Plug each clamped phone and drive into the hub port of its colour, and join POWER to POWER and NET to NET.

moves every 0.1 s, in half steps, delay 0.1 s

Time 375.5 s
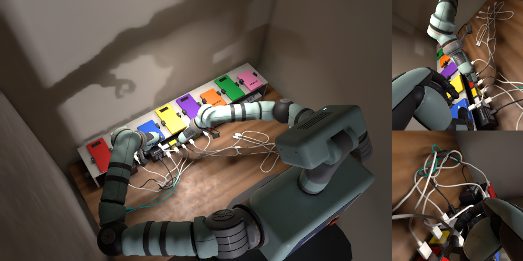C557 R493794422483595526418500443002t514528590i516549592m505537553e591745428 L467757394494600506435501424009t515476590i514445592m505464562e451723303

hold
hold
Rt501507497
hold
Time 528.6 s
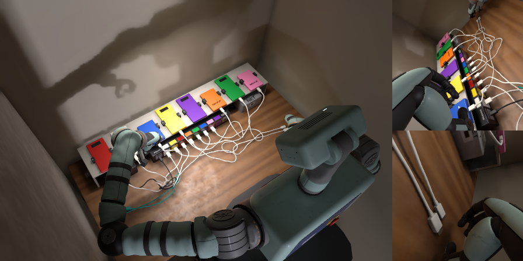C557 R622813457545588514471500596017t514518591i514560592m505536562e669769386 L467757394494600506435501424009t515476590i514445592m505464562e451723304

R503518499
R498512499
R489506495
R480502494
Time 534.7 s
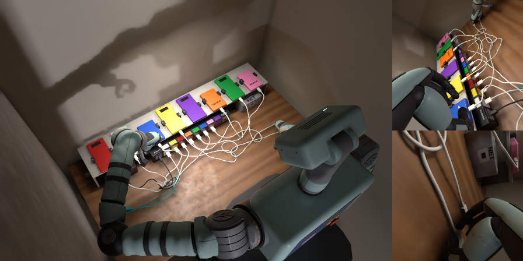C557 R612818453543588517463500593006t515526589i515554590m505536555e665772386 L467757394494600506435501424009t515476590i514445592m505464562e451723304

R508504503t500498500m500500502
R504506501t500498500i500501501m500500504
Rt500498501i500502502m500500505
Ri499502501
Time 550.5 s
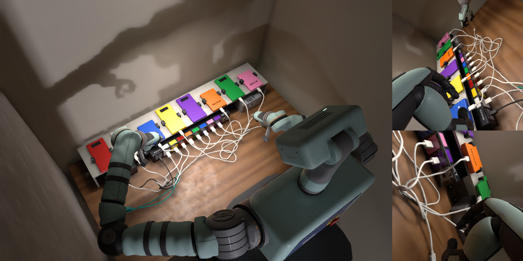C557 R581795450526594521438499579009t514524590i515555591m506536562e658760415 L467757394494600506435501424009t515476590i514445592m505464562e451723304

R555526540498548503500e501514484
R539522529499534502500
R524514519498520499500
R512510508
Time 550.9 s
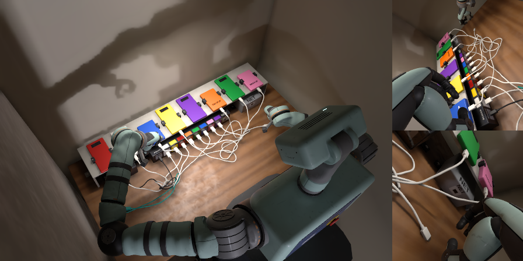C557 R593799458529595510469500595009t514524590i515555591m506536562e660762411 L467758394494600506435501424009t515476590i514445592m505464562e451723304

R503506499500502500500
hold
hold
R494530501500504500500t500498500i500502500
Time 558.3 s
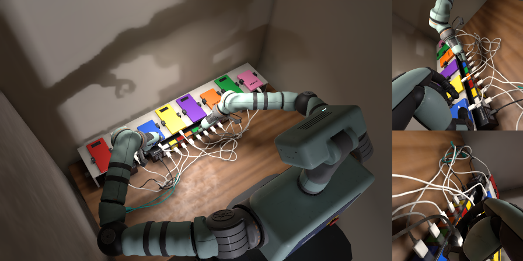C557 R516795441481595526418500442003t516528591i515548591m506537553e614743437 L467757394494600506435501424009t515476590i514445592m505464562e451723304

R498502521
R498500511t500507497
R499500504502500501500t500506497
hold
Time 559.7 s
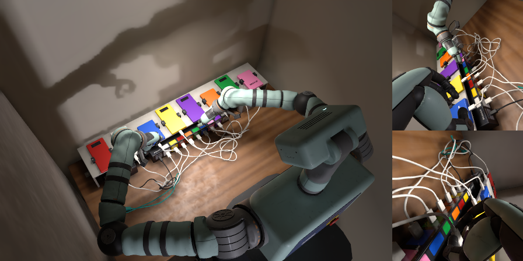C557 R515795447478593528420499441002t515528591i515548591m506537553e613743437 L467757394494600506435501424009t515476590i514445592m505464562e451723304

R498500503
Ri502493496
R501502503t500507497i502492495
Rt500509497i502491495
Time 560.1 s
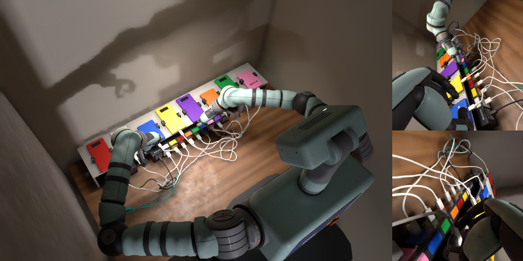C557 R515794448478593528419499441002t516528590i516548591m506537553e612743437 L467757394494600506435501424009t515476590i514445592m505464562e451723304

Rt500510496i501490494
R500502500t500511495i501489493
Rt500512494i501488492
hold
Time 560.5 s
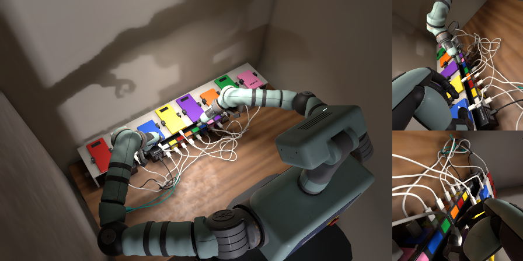C557 R515794448478593528419499441002t516528590i516548591m506537553e612743437 L467757394494600506435501424009t515476590i514445592m505464562e451723304

Rt500512495
hold
R500502500
hold
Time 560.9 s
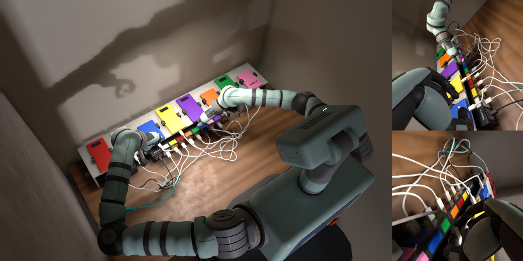C557 R515794448478593528419499441001t516529590i517548591m506537553e612743437 L467757394494600506435501424009t515476590i514445592m505464562e451723304

hold
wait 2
R501502503500498500500
R499502504499496502500t501516492i502484488
R498502506499494502500t501517491i502483487
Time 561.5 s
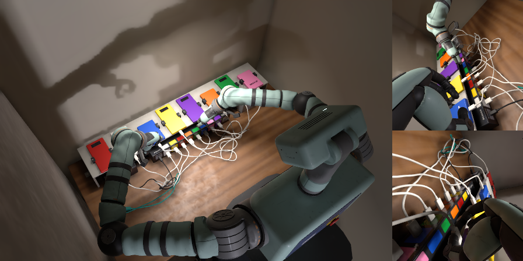C557 R515794448478593528420499440001t516529590i517548591m506537553e612743437 L467757394494600506435501424009t515476590i514445592m505464562e451723304

R497502508498494503500
R497502508498494503500i503482487
R500502507498494503500
R500502507499494502500
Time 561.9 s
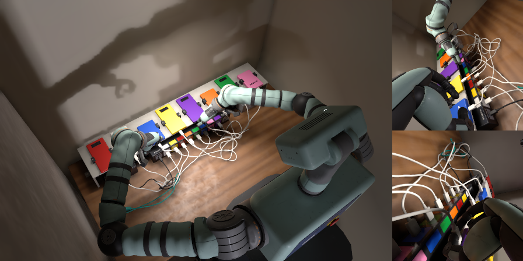C557 R514794449475593525423496437001t517529589i516548591m506537553e611744436 L467757394494600506435501424009t515476590i514445592m505464562e451723304

R499502509499496502500
R498502511
hold
R498502511
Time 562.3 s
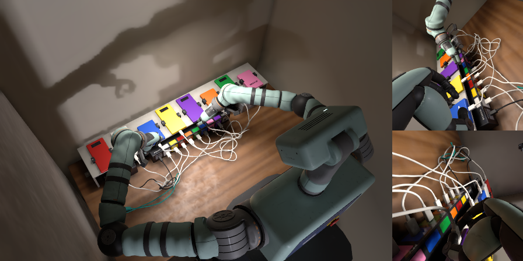C557 R514794449472593523425494434001t518530589i516549591m506537553e610744436 L467757394494600506435501424009t515476590i514445592m505464562e451723304

R497504512
Rt498515493
R499502509
hold
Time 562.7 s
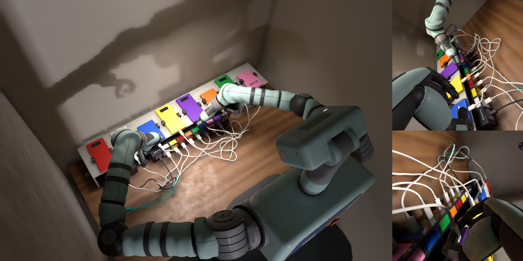C557 R514794449472593523425494434000t518530589i516549591m506537553e610744436 L467757394494600506435501424009t515476590i514445592m505464562e451723304

hold
hold
hold
R500504507499494502500
R502504508498490503500t498517492i505480484
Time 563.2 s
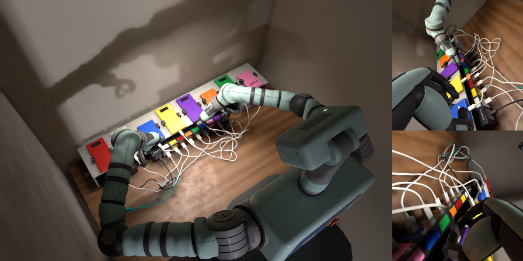C557 R513794450472593523425494434000t518530589i516549591m506537553e610744436 L467757394494600506435501424009t515476590i514445592m505464562e451723304

hold
R502502508500498500500
R500502510
R500504510
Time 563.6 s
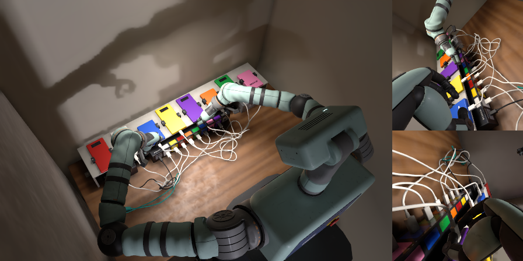C557 R514794450470593521429493430000t518530589i515549591m506537553e609745435 L467757394494600506435501424009t515476590i514445592m505464562e451723304

R499504509
R498504511
hold
R498502511
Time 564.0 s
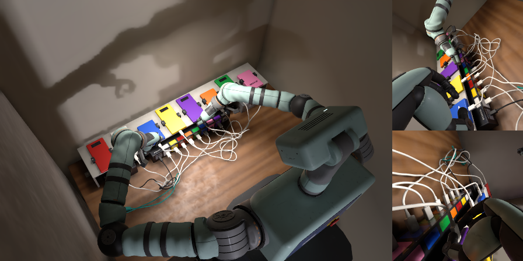C557 R513794450470593521429493430000t518530589i515549591m506537553e609745435 L467757394494600506435501424009t515476590i514445592m505464562e451723304

hold
R499502512t497516492i505480483
R499502512
hold
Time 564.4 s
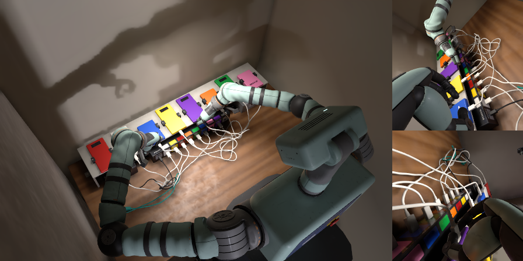C557 R513794450470593521429493430000t518530590i515549591m506537553e609745435 L467757394494600506435501424009t515476590i514445592m505464562e451723304

hold
hold
Le503514502
Le510542510
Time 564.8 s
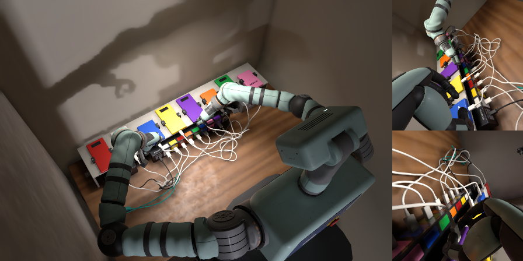C557 R513794450470593521429493430000t518530590i515549591m506537553e608745435 L467757394494600506435501424009t515476590i514445592m505464562e451723304

Le517562514
Le524568519
Le527568524
Le529560525
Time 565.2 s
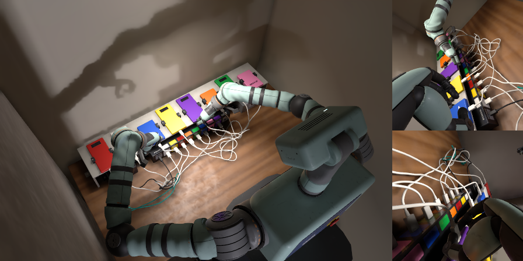C557 R513794450470593521429493430000t518530590i515549591m506537553e608745435 L467757394494600507435501424009t515476590i514445592m505464562e455735306

Rt496516492i505479482
hold
hold
hold
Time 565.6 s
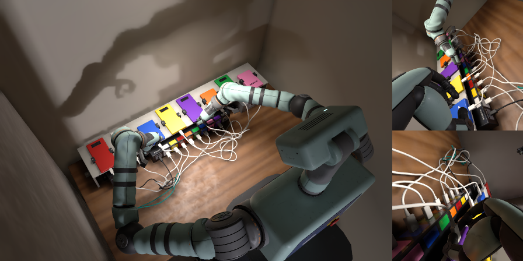C557 R513794450470593521429493430000t517530590i515549591m506537553e608745435 L467757394494600506435501424009t515476590i514445592m505464562e459743309

R503502507t498509496i503487491 L503506488501492503500t500501500i500499500
Rt500501500i500498500 L502512472501480506500e505516460
R502502504t500499500i500501500 L487530452503470507500
R503502502t500498500i500501500 L470548438504464508500
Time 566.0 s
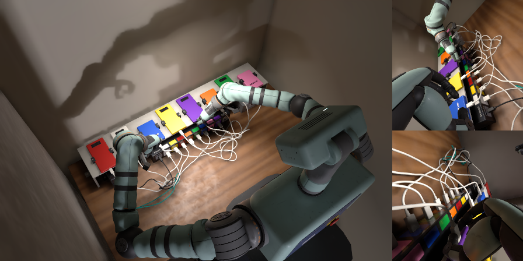C557 R513794450470593521429493430001t517530590i515549592m506537553e609745435 L467759391491599506440500420010t515477590i514444592m505464563e459745305

R503500499505500493500t500498499i500501499 L453556434504464508500
R503494495511500488500t500497500i500502499 L444560433503466507500e539534422
R508482491507502490500t500496500i500503499 L442564436503468507500e543536433
R516468487499506494500t500498500i500503500 L442564436502468508500e543532440
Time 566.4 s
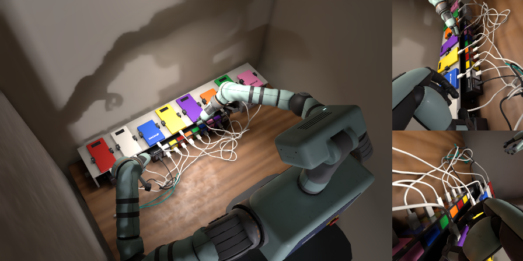C557 R514794450474593525428499430005t517527590i515552592m506537553e608743436 L457770377484599506464500407011t515477590i514444592m505464563e466752286

R536446486493512495500t499499500i500503500m500499503 L442564436500466510500e546530447
R557430488490518493500t499499500m500499506 L441564438500466510500e546528457
R574430497488522492500t498499500m500499506 L442564439500466510500e546528464
R585436510487524491500m500500505 L444564440499466509500e545528473
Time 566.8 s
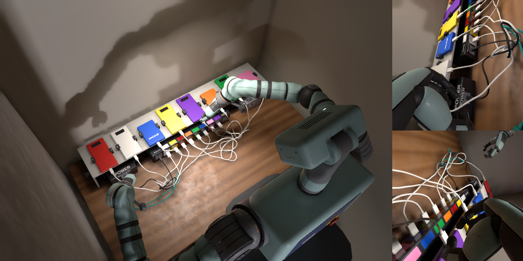C557 R521782448481595524422500437008t516525590i515555591m506537556e618736441 L443784363478597503489500401011t515477590i514444592m505464563e476759274

R591440516485524490500m500500504 L450562446499466509500e545530484
R591444519484524492500 L459556457499466509500
R585448517484524492500 L475542473499472509500
R573454514486522493500 L491524489498480506500
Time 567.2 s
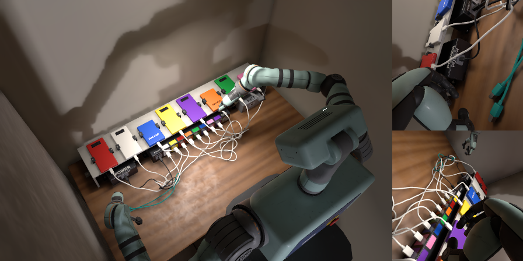C557 R541769450491598517412500453009t515524590i515556591m506536561e636724444 L431797350472596496515500401011t515477590i514444592m505464563e486765270

R549470509487518494500 L499512497
R525486505491514496500
R509496504494508498500
L500502500
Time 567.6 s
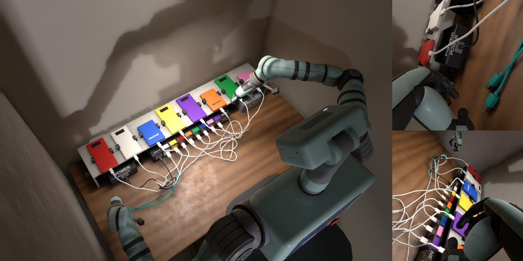C557 R552761452497600509406500466009t515524590i515556591m506536562e645717443 L430800349470595492524500403011t515477590i514444592m505464563e489767270

hold
hold
L500506500504490491500
L499512502507480478500
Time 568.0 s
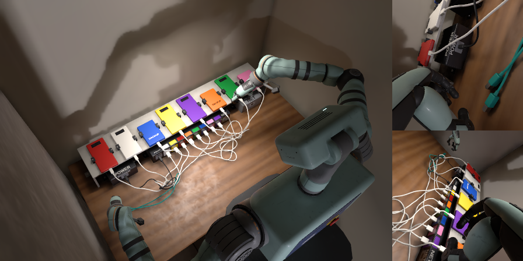C557 R553761453497600508405500467009t515524590i515556591m506536562e645717443 L430800349470595492524500403011t515477590i514444592m505464563e488767271

R501500498 L496520502513470463500
L496528502521460451500
L496536502528456449500
L496544502530458453500e517520524
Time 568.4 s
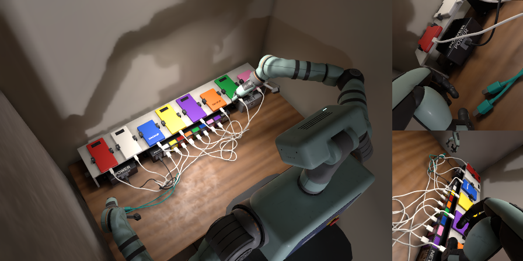C557 R553761453497600508406500467009t515524590i515556591m506536562e645717443 L430805350498600499545500411011t515477590i514444592m505464563e488769274

L499550502525466464500
L500552500517476478500
L500540500510488490500
L501526498
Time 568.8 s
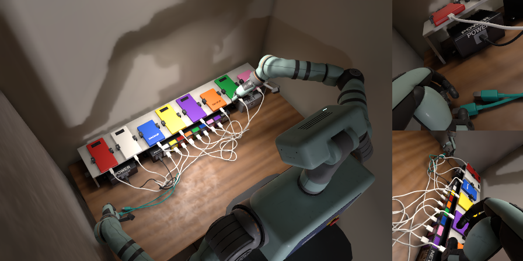C557 R553761453497600508406500467009t515524590i515556591m506536562e645717443 L430815351524595521567499426011t515477590i514444592m505464563e492773279

R501502498 L501518498
L501512498
hold
hold
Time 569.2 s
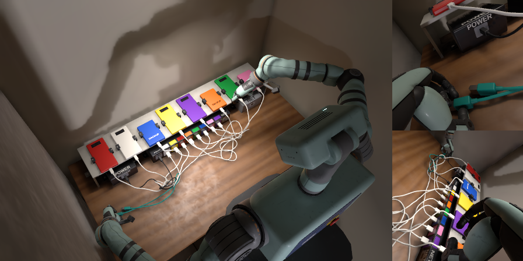C557 R553761453497600508406500467009t515524590i515556591m506536562e645717443 L430819351525594522568500427010t515477590i515444591m505464562e492774280

hold
Lm499499500
Li500499500
hold
Lt499501501
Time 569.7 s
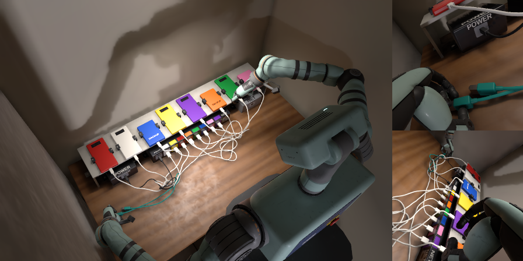C557 R553761453497600508406500467009t515524590i515556591m506536562e645717443 L430819351524594522568500427011t515477590i515444591m505463562e492774280

Li499499501
Lt500496501i500504501
L501502498m501500500
Lt500496500i500505500
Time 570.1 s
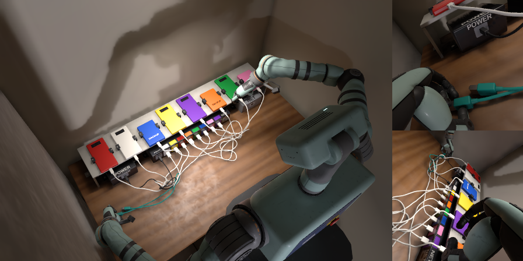C557 R553761453497600508406500467009t515524590i515556591m506536562e645717443 L430819351524594522568500427009t515476591i514445592m505463562e492774280

Lt500497500i501505500
L500502500i501505500
Lt500503500i501505500
L502500497t500500498i500503498
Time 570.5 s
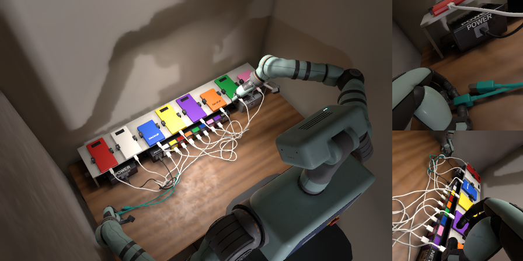C557 R553761453497600508406500467009t515524590i515556591m506536562e645717443 L430819351525594522568500427004t515473591i515450592m506463562e492773280

L507494490t501491495i502509494m500500498
L509488487t502483491i503513490m500500497
L510484485t501486493i502511493
L510486490t501489496i501509496m500500497
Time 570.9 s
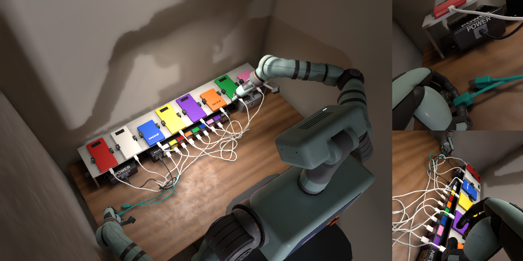C557 R553761453497600508406500467009t515524590i515556591m506536562e645717443 L431817349524594522568500426003t515473590i516452591m506463560e493773278

Lt501491497i501507497
Lm500500497
L499502497t501492496i501508496
hold
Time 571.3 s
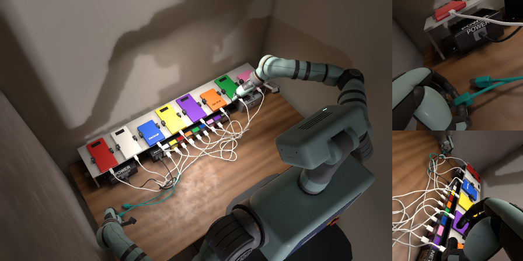C557 R553761453497600508406500467009t515524590i515556591m506536562e645717443 L432815348525594522568500426002t515472590i515452592m506463557e494773276

Lm500500498
hold
hold
L518500488502504501500m500500498
L537500474502512501500
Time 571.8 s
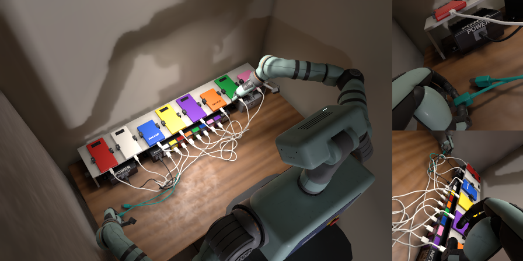C557 R553761453497600508406500467009t515524590i515556591m506536562e645717443 L432815348525594522568500426002t515472590i515452592m506463555e494773276

L561498460500520500500e536498454
L587496450500526500500t501490495i502510494m500499499e549494439
L605494453501532498500t501488494i502512493e554488435
L612492463501534498500t501486492i503513491e554484442
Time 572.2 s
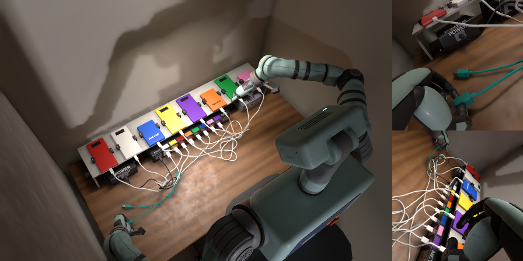C557 R552761453497600508406500467009t515524590i515556591m506536562e645717443 L445815340526595519557500418002t515472590i515452592m506463553e502772266

L615490484499534497500t502484491i503515490e548484455
L616486504499534497500t502482489i502516488e537488467
L615482520501536498500i503517488e525492478
L611478532501536498500e513498492
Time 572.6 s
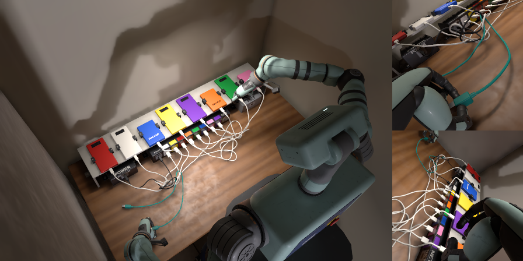C557 R553761453497600508406500467009t515524590i515556591m506536562e645717443 L470812336530595511534500406003t515472590i516452592m506462553e513769256

L602476535499534497500e502502501
L589478536499530497500e494504508
L563484528501522498500
L536492518501512498500
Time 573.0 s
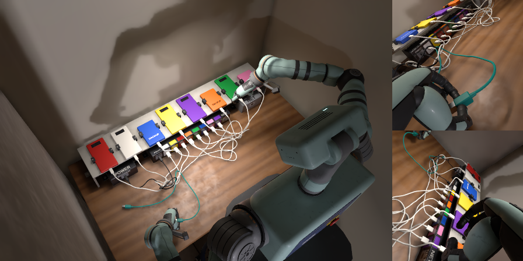C557 R553761453497600508406500467009t515524590i515556591m506536562e645717443 L493807343532595503510499401002t516472591i516452592m506462553e515770255

L518498510501506498500
Lt501483490i503515489
Lt500487493i502512493m500500499
Lt500492495i501508495
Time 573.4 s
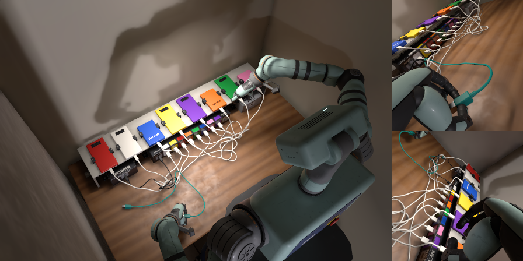C557 R553761453497600508406500467009t515524590i515556591m506536562e645717443 L498805345533594501504500400002t516472591i516452592m506462553e514770256

hold
hold
Lm500500501
hold
